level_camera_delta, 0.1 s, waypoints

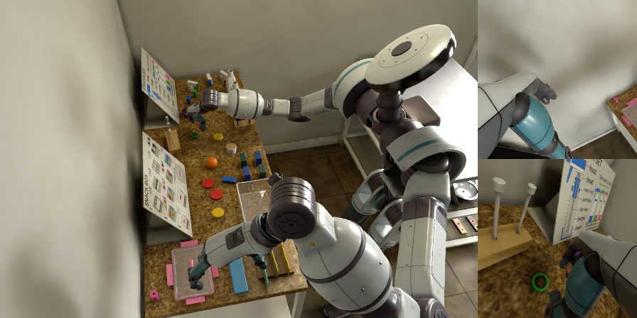R -256 1338 1494, 2 100 -1, -67 2 75, 30, tips 24 23 134, 25 93 136, 9 54 93. L -39 765 385, 0 100 0, 98 0 21, 119, tips 21 14 152, 30 -130 154, 6 -130 154. Base. Camera 1398, -2 73 68, 100 3 0

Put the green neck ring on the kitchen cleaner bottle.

R485517492501499501501t500500501i500500500m500501500 L501500500500500500500 B500500500
